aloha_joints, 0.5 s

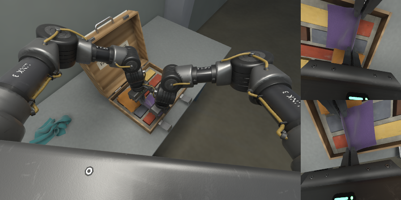R joints 72 4 -108 91 -62 -23 117, 438 3 92, 8 13 -99, 84 -54 0, 4. L joints 78 13 -114 82 -56 -1 37, 491 87 93, -9 -14 -99, -84 54 0, 4. Torso joints 935. Base. Head 6 60. Camera 116 7 773, 50 5 -87, 10 -100 0
[1.354, 0.219, -1.988, 1.436, -0.984, -0.022, 0.647, 0.03, 1.255, 0.068, -1.889, 1.593, -1.086, -0.396, 2.043, 0.03, 0.935, 0.000, 0.000, 0.000, 0.099, 1.049]

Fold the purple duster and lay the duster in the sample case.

[1.348, 0.227, -1.990, 1.448, -0.981, -0.033, 0.648, 0.00, 1.247, 0.059, -1.892, 1.588, -1.086, -0.403, 2.047, 0.00, 0.935, 0.000, 0.000, 0.000, 0.099, 1.051]
